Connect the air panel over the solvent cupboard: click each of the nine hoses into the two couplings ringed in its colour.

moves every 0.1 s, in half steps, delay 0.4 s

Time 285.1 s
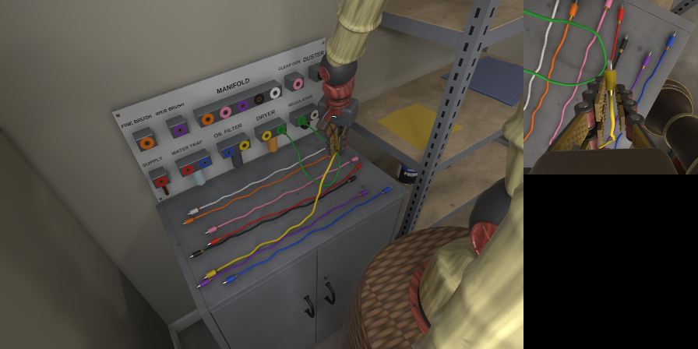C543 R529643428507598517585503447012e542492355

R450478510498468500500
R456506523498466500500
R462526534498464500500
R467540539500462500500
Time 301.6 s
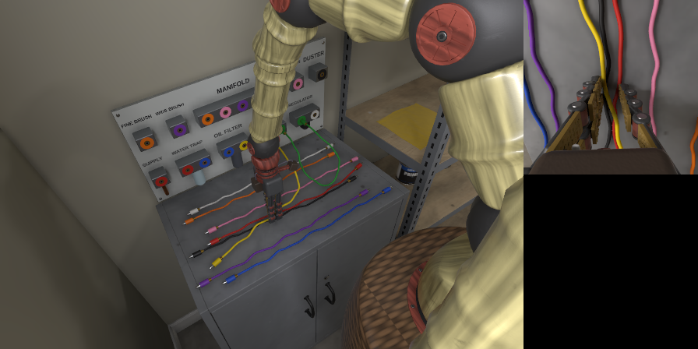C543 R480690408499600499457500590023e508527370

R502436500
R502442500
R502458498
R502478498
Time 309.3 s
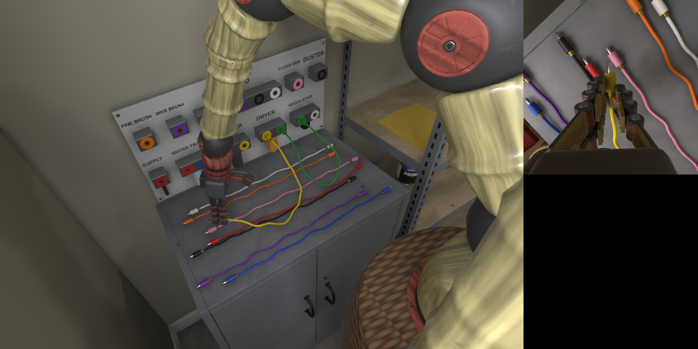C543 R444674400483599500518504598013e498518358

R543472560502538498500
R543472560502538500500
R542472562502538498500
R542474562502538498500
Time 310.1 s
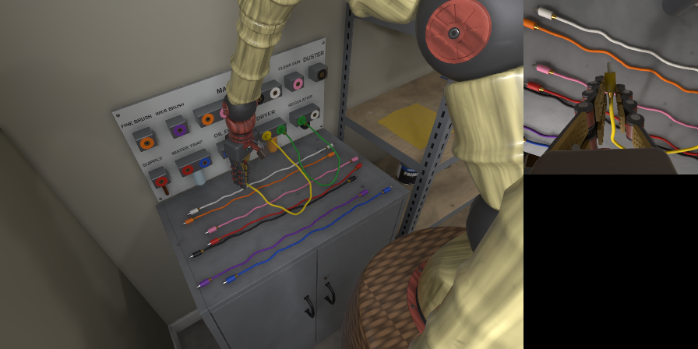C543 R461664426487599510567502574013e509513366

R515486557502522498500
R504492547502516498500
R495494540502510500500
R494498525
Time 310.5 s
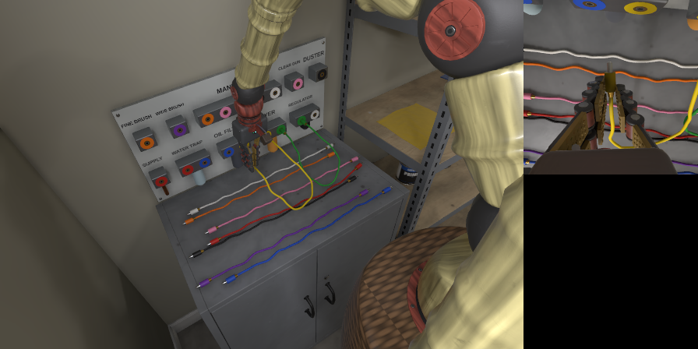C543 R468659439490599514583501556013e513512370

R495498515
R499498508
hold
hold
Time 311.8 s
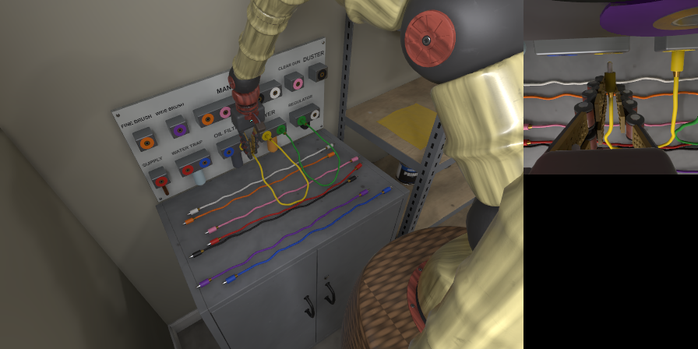C543 R466659452492599515587500549013e511519376

R487484530509500506500
R485482532
R482480536509500506500
R482480534
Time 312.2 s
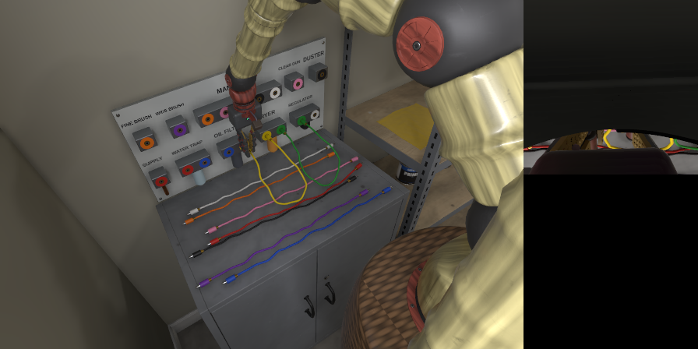C543 R464660454492599514587500549013e511521377

R485480532511500506500
R485482530
R492484521507502505500
R499488508504502503500
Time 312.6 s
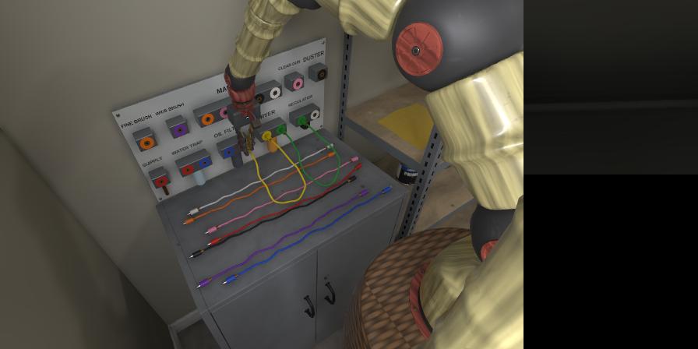C543 R463660456491599514587500550012e510523378

R504490501
R507492493502502500500
R507492493
hold
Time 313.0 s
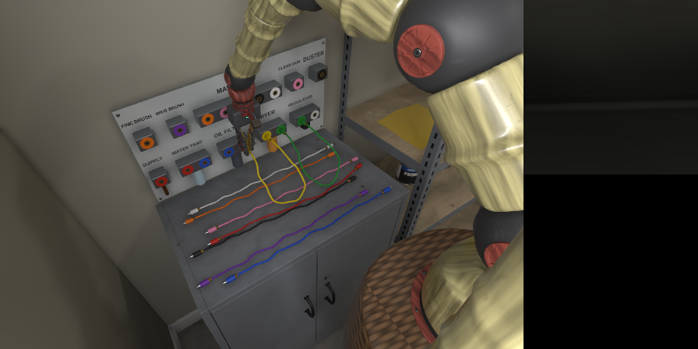C543 R463660456492599514587500550012e510524378

hold
R505494497500500500511
R504496499
hold
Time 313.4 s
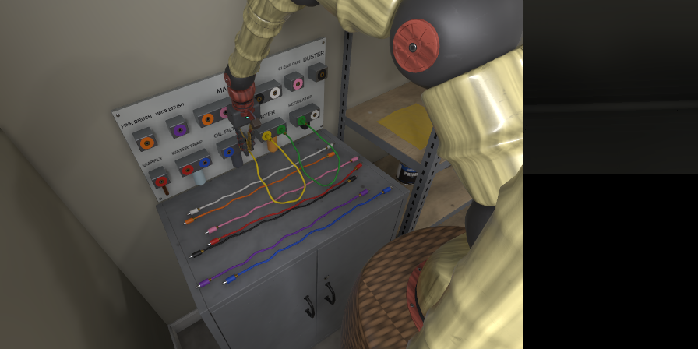C543 R463660456492599514587500550012e510521377

hold
hold
R502496498
R503492496
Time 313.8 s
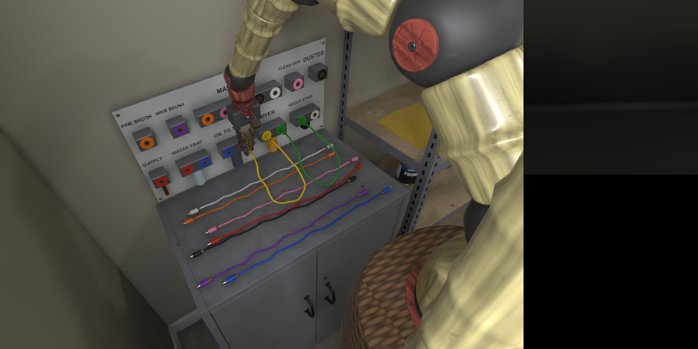C543 R463660456492599514587500550012e510522377

R503484494
R508470489
R512462486
R517468493500504500500
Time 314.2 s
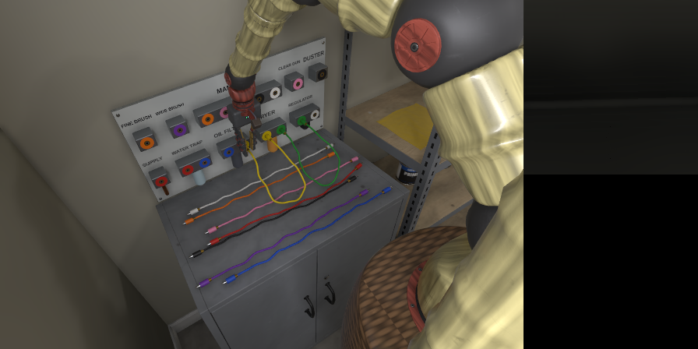C543 R463659456492599514587500550023e510521377

R522482502500510500500
R534490516500518500500
R549490524500524500500
R564492529500532502500
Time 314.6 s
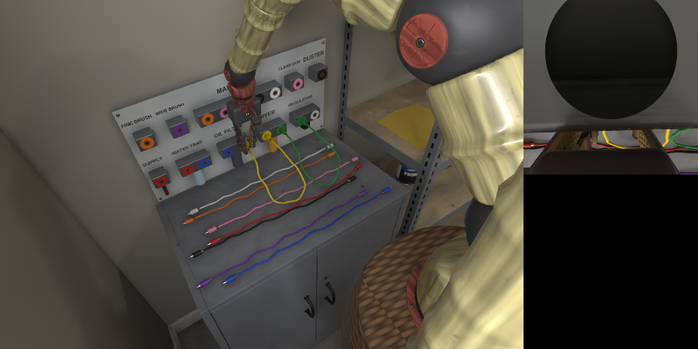C543 R464655455492599515587500550024e512517375

R572492530500536502500
R576492531500538502500
R576492533500538500500
R575496535500538500500
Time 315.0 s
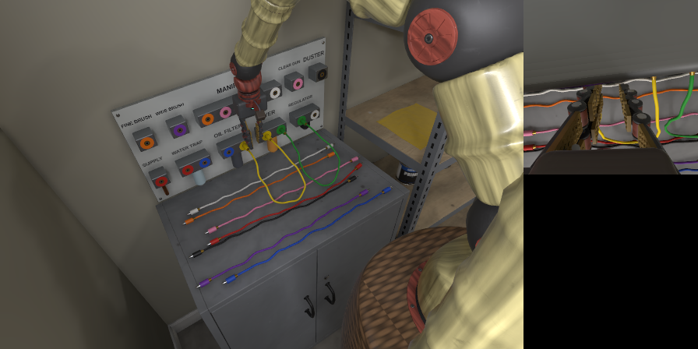C543 R472652458494599515593500536024e517515376

R575498535500538500500
R578498533500538500500
R578498533500538500500
R576498533502538500500
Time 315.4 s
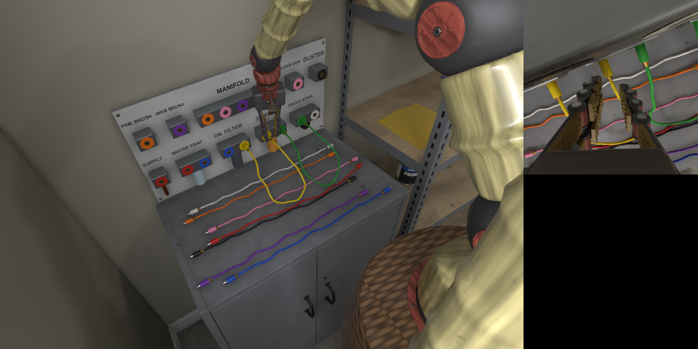C543 R486652464496599516599502513024e522515379

R576498533502538500500
R576496533502538500500
R576498533500538500500
R574502533500538500500
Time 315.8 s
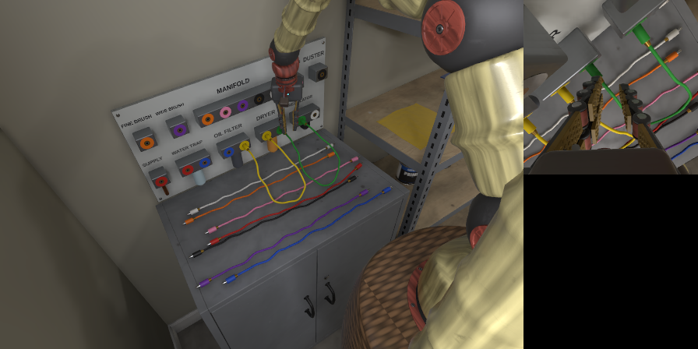C543 R504652473501599516598502481024e530517383

R572506532502538500500
R564518527502538500500
R559530524502538500500
R549546520502538500500
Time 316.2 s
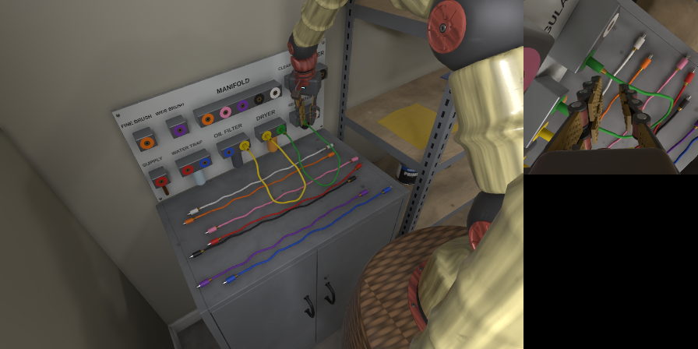C543 R517652479504599516591503458024e536519387

R544556517502538500500
R538564514502536500500
R534564514502532500500
R527560511502524500500
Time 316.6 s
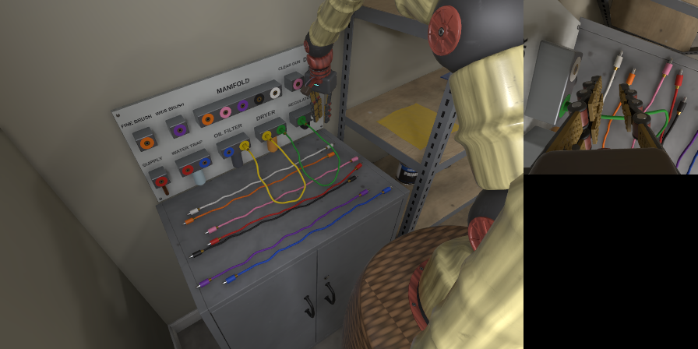C543 R533658486508599514573504432024e542527393

R519550507502516498500
R512534504502508498500
R504520501
R500506498502500500500
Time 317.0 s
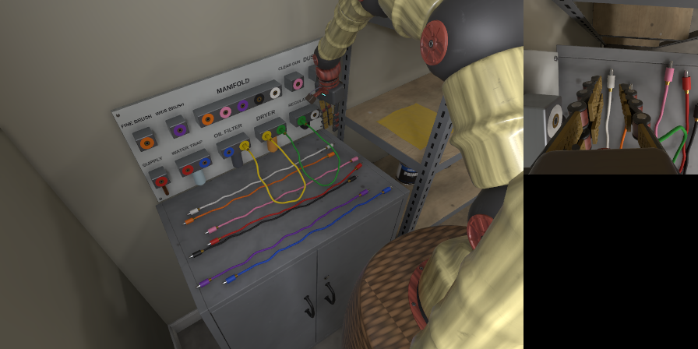C543 R541672490510599512554504416024e545540399

hold
hold
hold
hold
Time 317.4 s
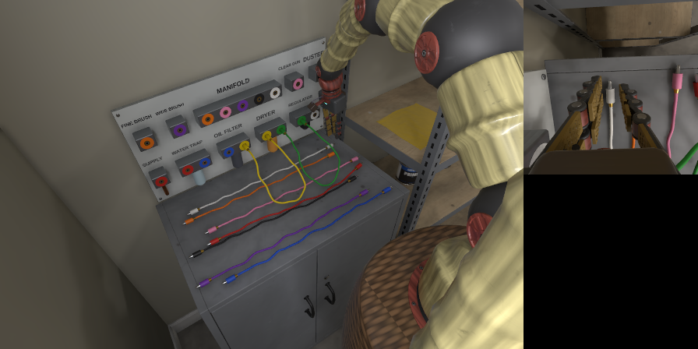C543 R543679491512599512549504413024e545545400

hold
R498496498
R497496495
hold
hold
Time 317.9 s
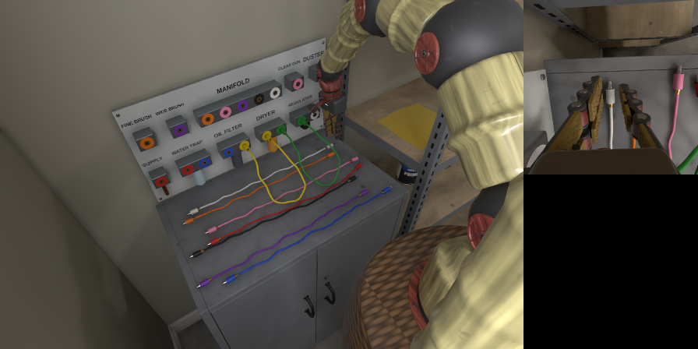C543 R543679491511599512549505413024e545545400

hold
R491506494
R482516489
R468528483500502500500
R463534482
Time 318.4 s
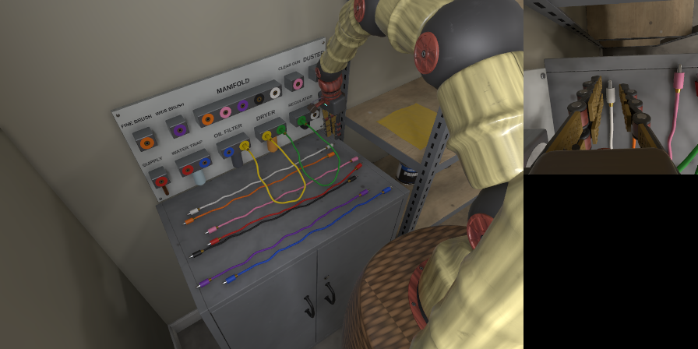C543 R542679491511599512549505413024e545545400

R470540483
R486536489
R495526495
R498516498
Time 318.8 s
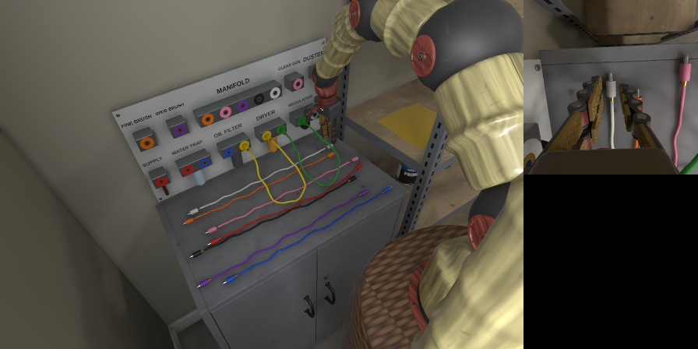C543 R537685489511599512548505413024e542548400

hold
hold
hold
R501504496500500500477
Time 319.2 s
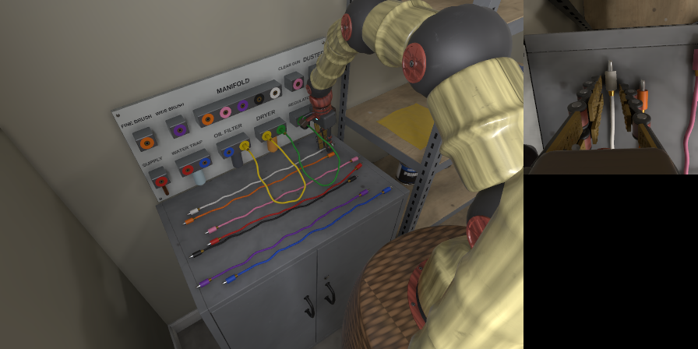C543 R534691488512599512548505413023e540553401

hold
hold
hold
hold
R504504490
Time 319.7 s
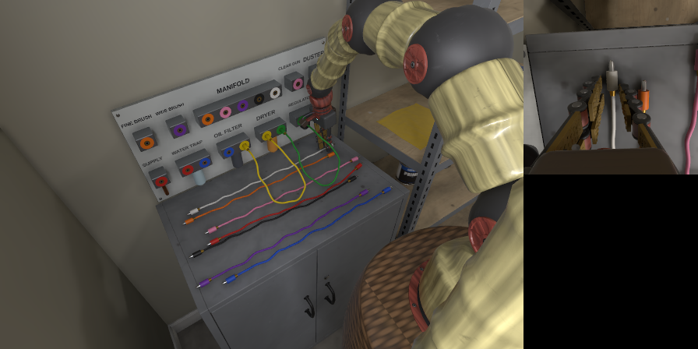C543 R534691488511599512548506413023e541553401

hold
hold
hold
hold
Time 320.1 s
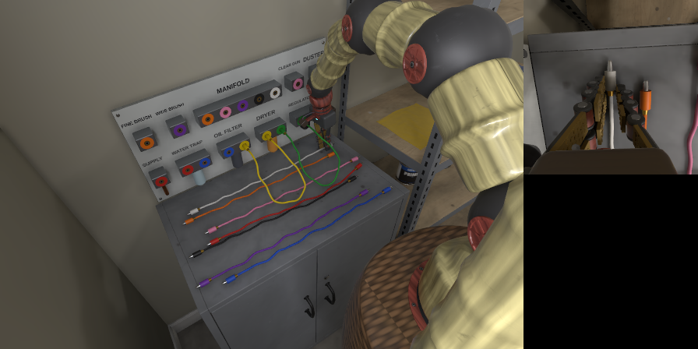C543 R534691489511599513548506413013e540553401

hold
hold
R503500492
R504496490
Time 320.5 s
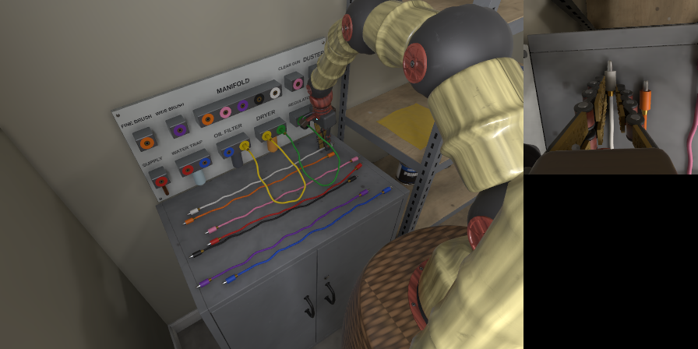C543 R534691489511599513548506413013e541553401

R506488491498498498500
R508476489500494498500
R512464486500488500500
R522458479500484500500
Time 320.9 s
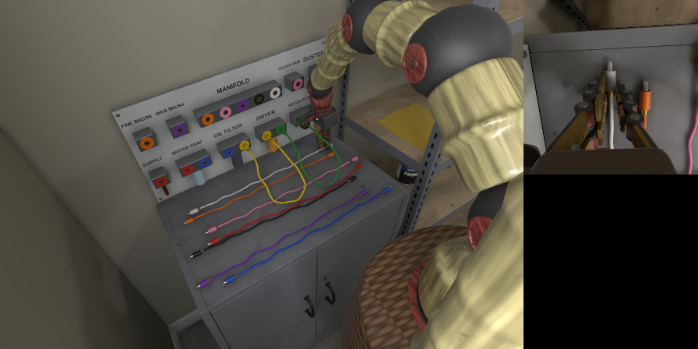C543 R534691488511599513548506413012e541552401

R533456471498476500500
R540458464498470500500
R545458461498466500500
R545460459498462500500
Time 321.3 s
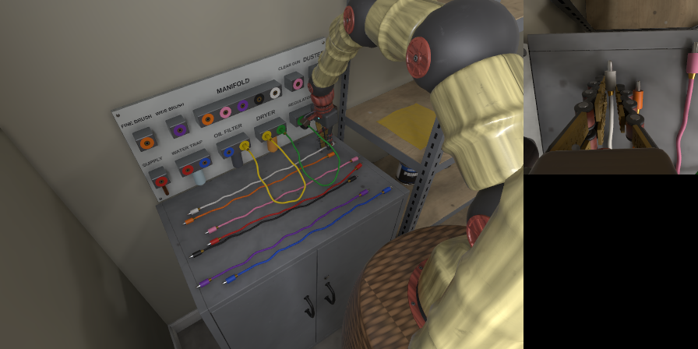C543 R536687486511599513554506416012e542545399

R548462457498460500500
R548464455498462498500
R548462457498462498500
R546460457498462498500
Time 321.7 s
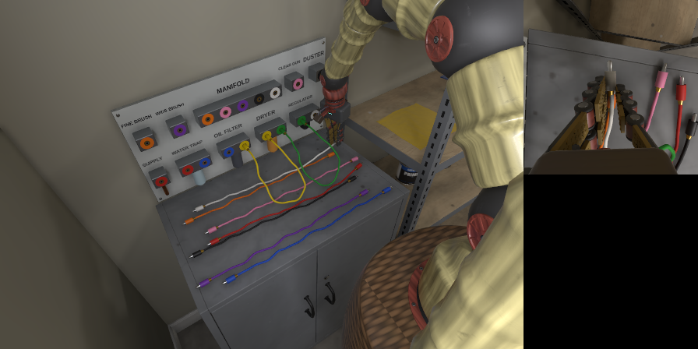C543 R545678479508599515571505430012e549533394

R546462457498462498500
R546464457498462498500
R539464462498462500500
R530466468498460500500
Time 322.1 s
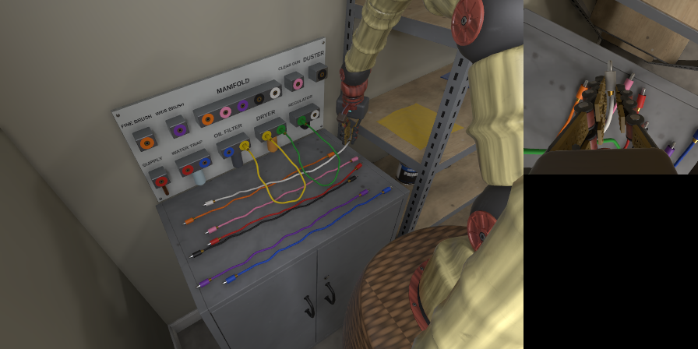C543 R554672471505598517586504450012e554524390

R511470482498460498500
R490474496498462498500
R465480514498462498500
R447486528500460498500
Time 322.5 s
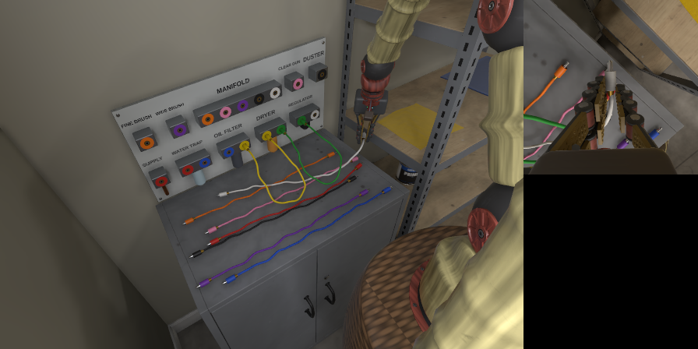C543 R564664462500599517598503479012e562513383

R435488538500462498500
R430490541500462500500
R428490545502462500500
R430492545502464500500
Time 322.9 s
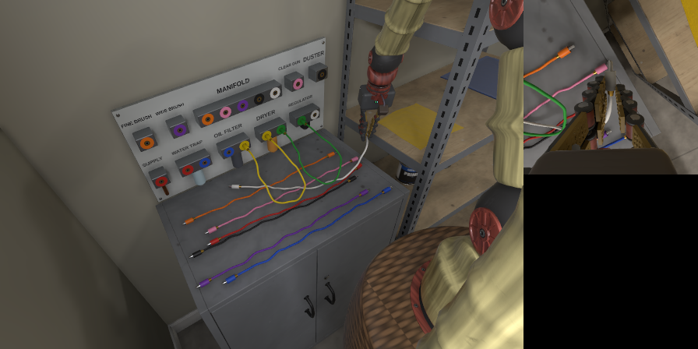C543 R562660462498599516600502504012e561512382

R436492544502472500500e468534533
R444496545502478500500e472538534
R456498543502484500500e477540531
R466502533500490500500e482542525
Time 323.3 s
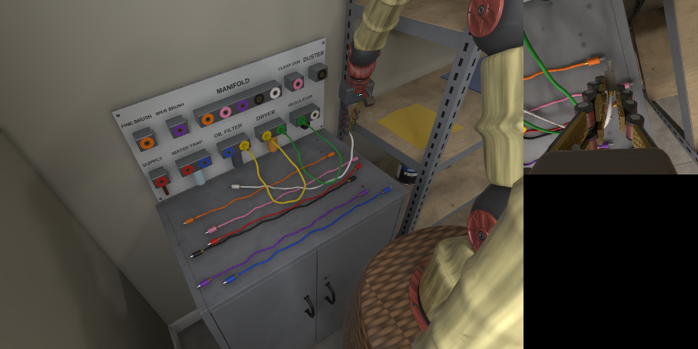C543 R548659472494599515595501532012e555516386

R480498525502496500500e489532518
R489496514e493526515
R495498503e496522512
Re496518510
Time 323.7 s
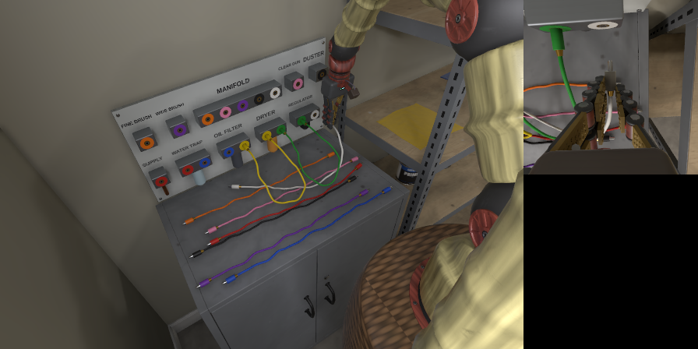C543 R535659483492599514587500548012e549523392

hold
hold
R495496503500498500500
R492496509
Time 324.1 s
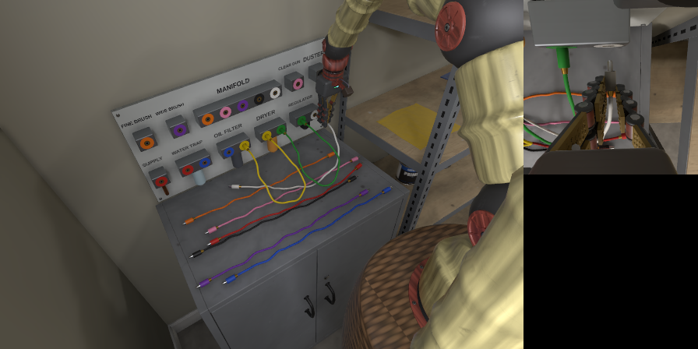C543 R533659486492599514587500549012e548525393

R489496516500498502500
R489498518
R489498518502498500500
R489496516
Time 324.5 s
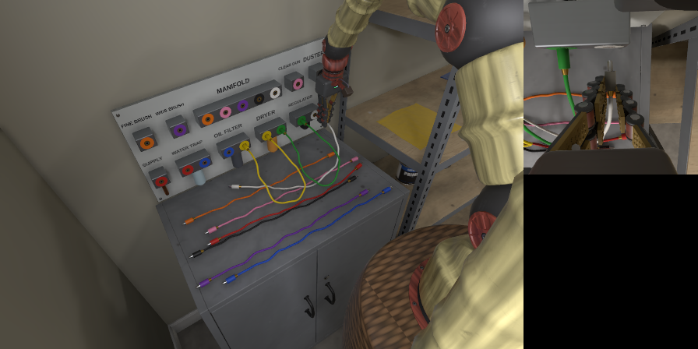C543 R533659486492599514587500550012e548525393

R489490520504500501500
R488488526506500503500
R484486534510500504500
R484486536
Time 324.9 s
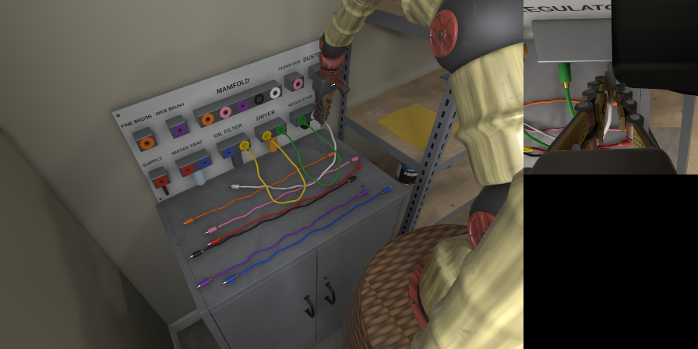C543 R530659490491599514586500551012e547529396

R481484541512502504500
R481484543
R481484541
R487484532
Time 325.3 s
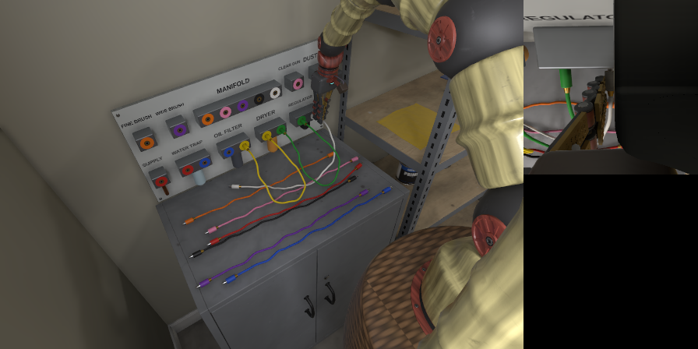C543 R530659492491599513586501551012e546532397

R493486517506500501500
R500488502498500498500
R503492492498500500500
R506494487496500499500
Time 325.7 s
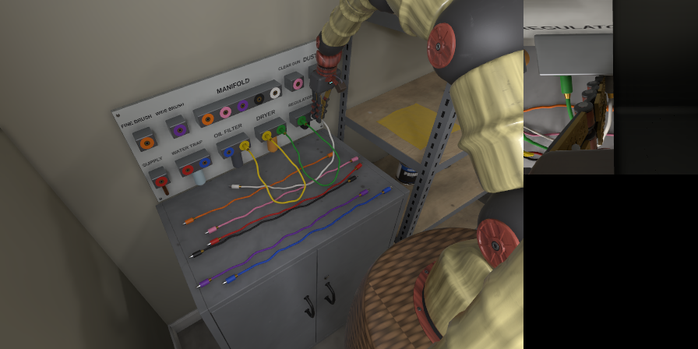C543 R528659494490598514586501551013e546533397

R506494487492500497500
hold
hold
R506494487494500499500
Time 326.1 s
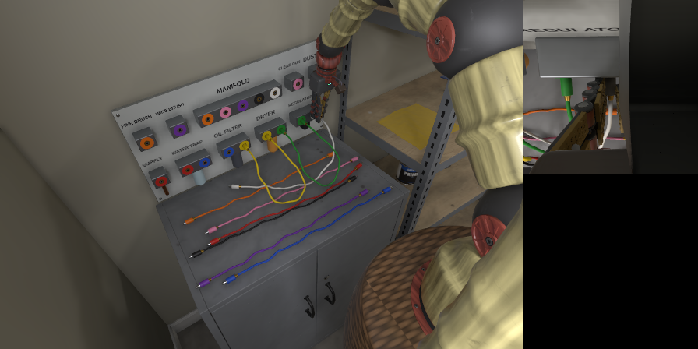C543 R528659494490598518586500551012e546531396

hold
R504496488496500499511
R501496494500500500500
R498496498
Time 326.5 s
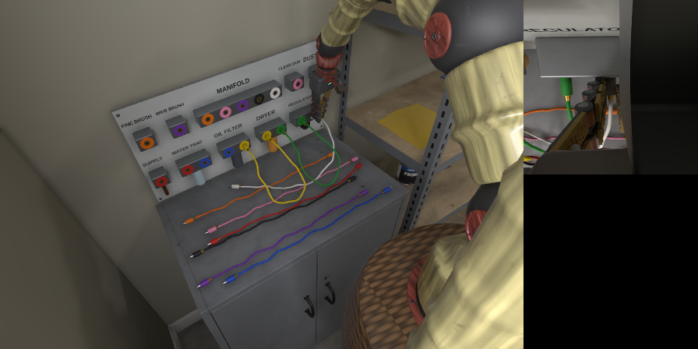C543 R528659494491598516586500551012e546529396

R500496498500498500500
R500496498
hold
hold
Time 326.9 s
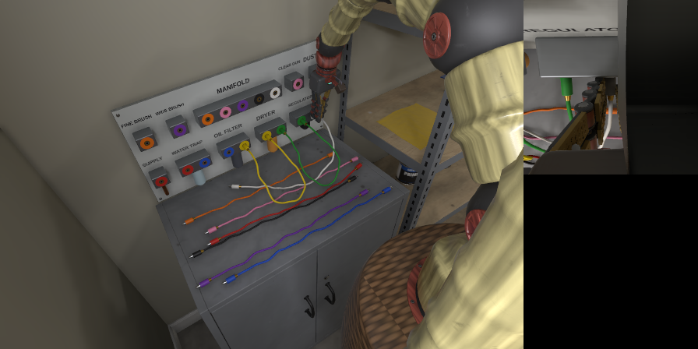C543 R528659494491598516586500551012e546530396

R501492496
R503480492
R506464487
R503460480
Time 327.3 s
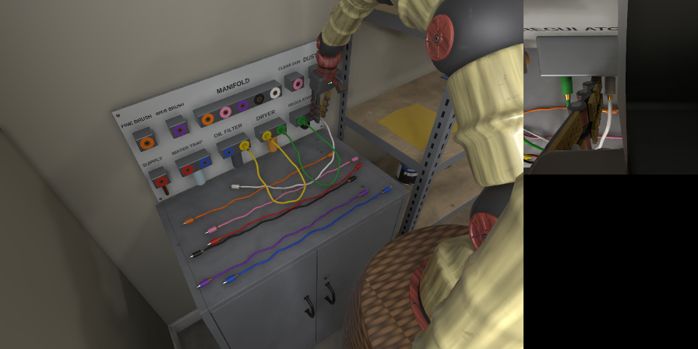C543 R528659494490598516586500552024e546531396

R491472480500496500500
R473488477498492500500
R454496470498486498500
R436494459498478498500
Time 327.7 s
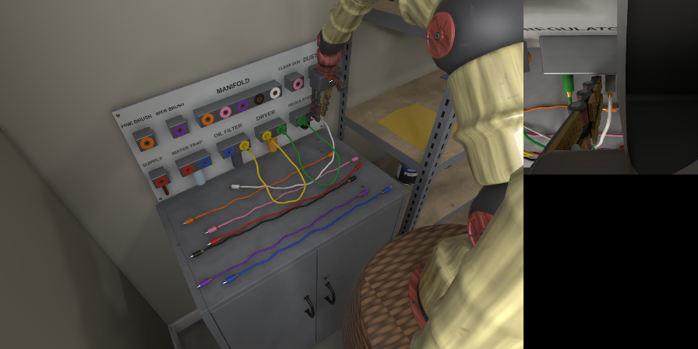C543 R529655493490598516586500552023e547526394

R420492446498474498500
R413492439496472497500
R411492439496470497500
R411494441498470498500
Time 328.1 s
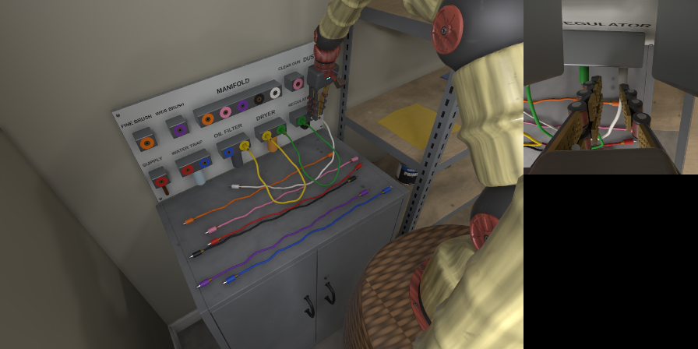C543 R522653488490598514581500558023e542523391

R412496443498470500500
R413496441496470499500
R414494443498470498500
R412492443498470498500
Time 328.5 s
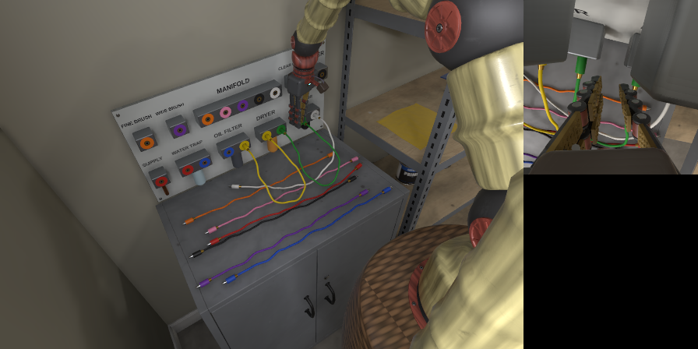C543 R504652476490599511567499574023e532519386

R414494441498472498500
R414496441498472498500
R414498443498470498500
R418502446498470500500
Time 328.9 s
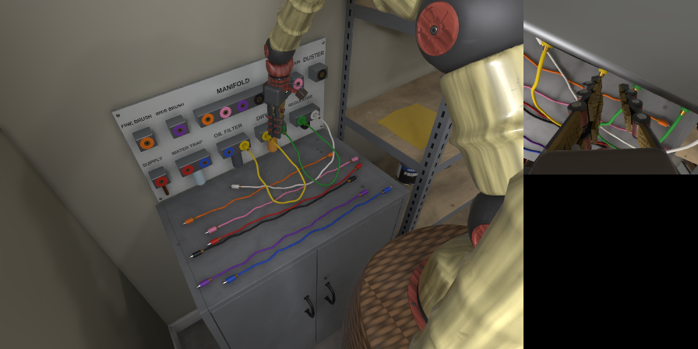C543 R485651464490599508550498587023e522517381

R423510449498474500500
R434518457498478500500
R453524468500484500500
R471526481500490500500
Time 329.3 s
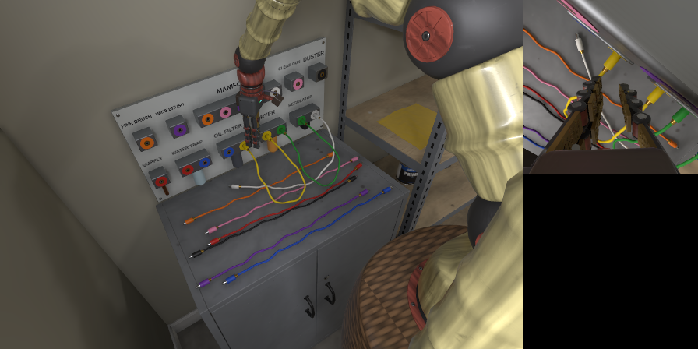C543 R465651452491599505530498595023e512517376

R488522490500494500500
R499512496
R502504498
hold
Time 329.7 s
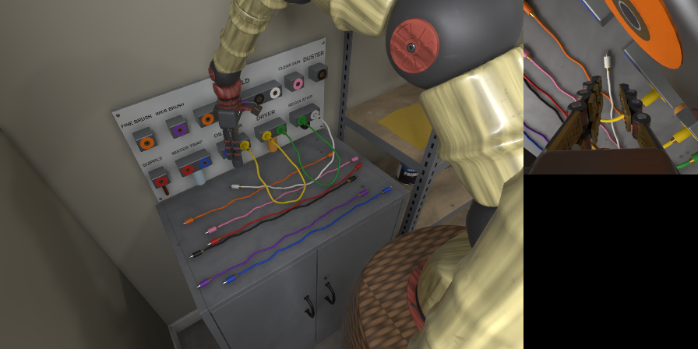C543 R453656445492600503517499599023e506520374

hold
hold
hold
R504496499
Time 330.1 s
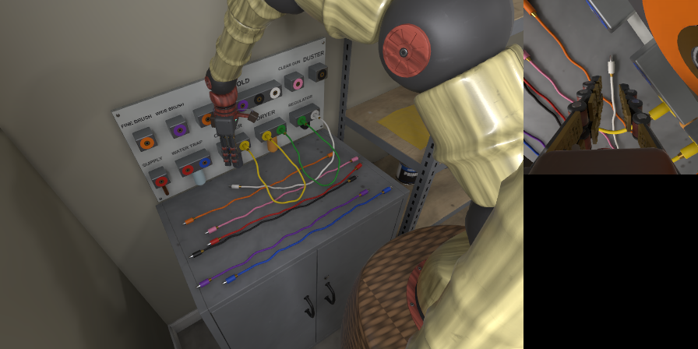C543 R451660444492600502514499599023e504523375

R506496499
hold
hold
R504496499
hold
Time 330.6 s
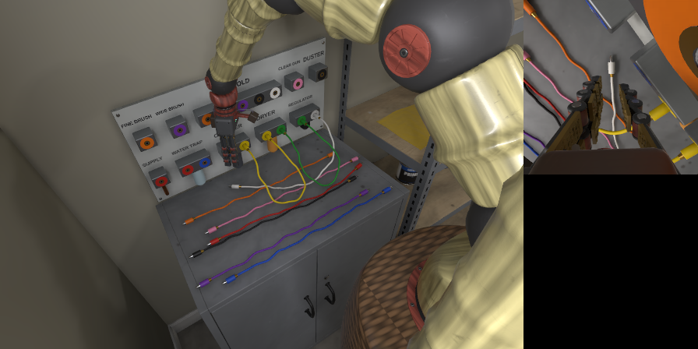C543 R451660444492600503514499599023e504523375

R504502499
R502514498
R502532498
R502550500
R502562500
R502568498502502500500
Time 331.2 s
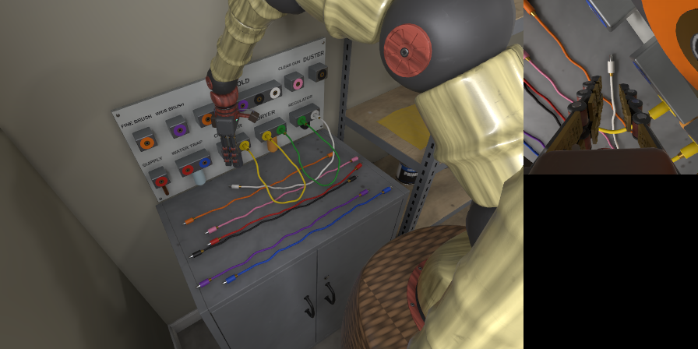C543 R451660444492600502514499599023e504524375

R502566500
R504564499
R502558500
R502552498
